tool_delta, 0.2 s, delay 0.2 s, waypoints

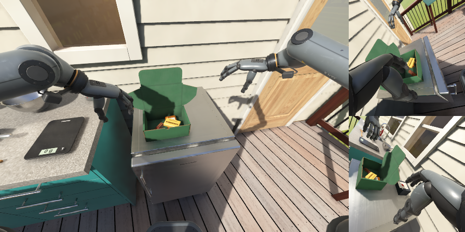R 264 288 503, -30 94 18, -83 -35 43, 95, tips 17 -11 122, 29 101 125, 6 101 125, -18 102 122. L -201 302 317, 1 100 -1, -84 0 -54, 68, tips 17 -4 124, 27 -89 125, 6 -90 125, -16 -90 121. Base. Head -1 45. Camera 542, 0 70 71, 100 0 0

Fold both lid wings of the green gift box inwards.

R513524510499495468485t500507502i499493499m500492500r501491499 L473479497505486530499t500500500i500501500m500500500r500500500 B500500501
